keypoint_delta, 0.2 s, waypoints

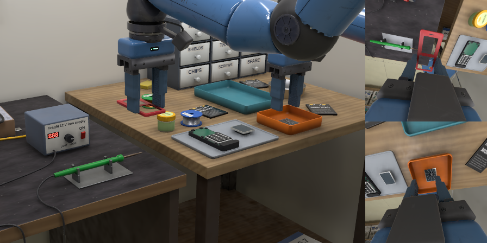R 239 382 1213, -1 100 0, 79 1 61, 46. L -62 322 1003, -1 100 0, 79 1 61, 46. Base. Camera 439, 1 34 94, 100 -2 0

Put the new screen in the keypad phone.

R464490478500500499500500499 L499500500492500493510501507 B500500500
